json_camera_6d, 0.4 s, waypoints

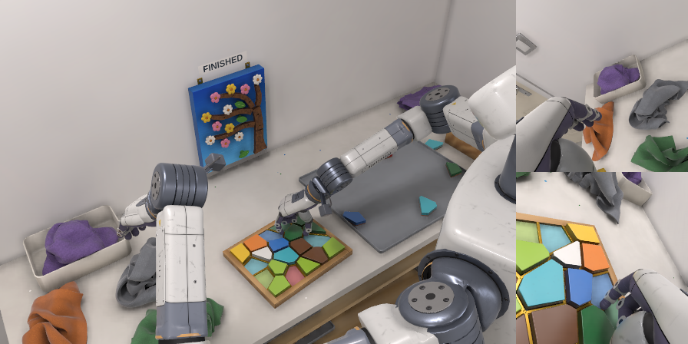R 98 165 1360, 5 77 63, -99 -4 14, 35, tips 14 13 124, 15 80 125, 6 45 62, -11 42 56, -22 42 50. L -183 127 915, 5 77 63, 79 36 -49, 96, tips 15 12 123, 21 -106 124, 4 -106 125, -12 -107 122, -28 -104 102. Base. Camera 1028, -5 -77 -63
{"right": {"position": [0.098, 0.165, 1.360], "rotation": [-0.136, 0.633, -0.762, -0.989, -0.044, 0.139], "gripper": 0.035, "thumb": [0.014, 0.013, 0.124], "index": [0.015, 0.080, 0.125], "middle": [0.006, 0.045, 0.062], "ring": [-0.011, 0.042, 0.056], "little": [-0.022, 0.042, 0.050]}, "left": {"position": [-0.183, 0.127, 0.915], "rotation": [0.610, -0.525, 0.594, 0.791, 0.359, -0.495], "gripper": 0.096, "thumb": [0.015, 0.012, 0.123], "index": [0.021, -0.106, 0.124], "middle": [0.004, -0.106, 0.125], "ring": [-0.012, -0.107, 0.122], "little": [-0.028, -0.104, 0.102]}, "base": [0.000, 0.000, 0.000]}

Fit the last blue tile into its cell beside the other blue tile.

{"right": {"position": [0.098, 0.160, 1.356], "rotation": [-0.136, 0.633, -0.762, -0.989, -0.044, 0.139], "gripper": 0.035, "thumb": [0.015, 0.012, 0.124], "index": [0.015, 0.081, 0.125], "middle": [0.006, 0.043, 0.072], "ring": [-0.010, 0.041, 0.062], "little": [-0.021, 0.039, 0.057]}, "left": {"position": [-0.183, 0.128, 0.915], "rotation": [0.610, -0.525, 0.594, 0.791, 0.359, -0.495], "gripper": 0.096, "thumb": [0.015, 0.012, 0.123], "index": [0.021, -0.106, 0.124], "middle": [0.004, -0.106, 0.125], "ring": [-0.012, -0.107, 0.122], "little": [-0.028, -0.104, 0.102]}, "base": [0.000, 0.000, 0.000]}
